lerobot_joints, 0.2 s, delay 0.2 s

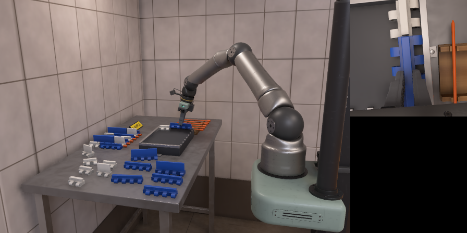R joints 61 50 20 73 -5 49 -44, 514 -483 87, 26 -1 -97, -3 -100 0, 11. Torso joints 531. Base. Camera 149 1017 507, 25 -94 -24, -97 -25 -2
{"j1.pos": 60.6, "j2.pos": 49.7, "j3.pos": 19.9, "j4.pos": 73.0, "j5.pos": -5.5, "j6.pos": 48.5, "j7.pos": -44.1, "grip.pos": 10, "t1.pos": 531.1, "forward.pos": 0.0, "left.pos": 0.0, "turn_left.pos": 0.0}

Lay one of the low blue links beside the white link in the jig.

{"j1.pos": 60.3, "j2.pos": 51.0, "j3.pos": 19.6, "j4.pos": 73.0, "j5.pos": -5.7, "j6.pos": 47.3, "j7.pos": -44.0, "grip.pos": 0, "t1.pos": 531.1, "forward.pos": 0.0, "left.pos": 0.1, "turn_left.pos": 0.0}
